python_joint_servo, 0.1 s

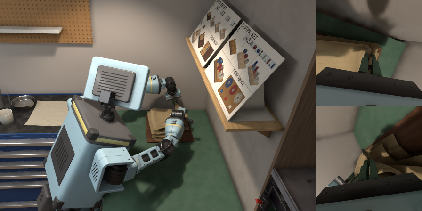R joints 102 -14 -62 43 -133 45 99, 713 188 105, 58 55 -60, -43 -42 -80, 5. L joints 120 30 -87 46 81 -75 89, 742 344 106, 32 4 -95, 90 -32 29, 8. Torso joints 377. Base. Camera -190 -1099 1241, 40 73 -56, 89 -45 4
right.servo_j([1.772, -0.244, -1.077, 0.747, -2.322, 0.782, 1.720])
right.gripper.move(0.005)
left.servo_j([2.089, 0.523, -1.525, 0.806, 1.411, -1.316, 1.551])
left.gripper.move(0.008)
torso.move(0.377)
base.move(0.000, 0.000, 0.000)

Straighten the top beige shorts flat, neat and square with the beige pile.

right.servo_j([1.771, -0.245, -1.078, 0.745, -2.324, 0.783, 1.722])
right.gripper.move(0.000)
left.servo_j([2.087, 0.524, -1.525, 0.808, 1.410, -1.315, 1.551])
left.gripper.move(0.004)
